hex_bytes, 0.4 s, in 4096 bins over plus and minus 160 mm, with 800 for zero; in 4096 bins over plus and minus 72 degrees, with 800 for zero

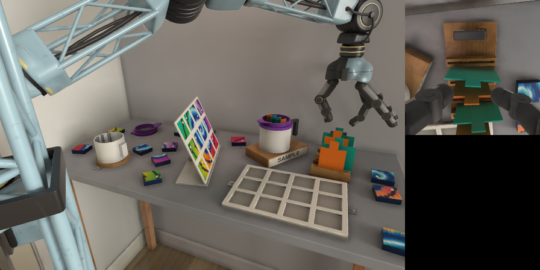R 403 276 747, 0 100 -1, 82 0 -57, 44, tips 0 -35 176, 30 125 157, 0 32 178, -30 125 157. Base. Camera 420, -2 39 92, 100 5 0

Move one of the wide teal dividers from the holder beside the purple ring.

7F38078AD800800800C4280083E7FC8008008008007BC7FF800800800800800800
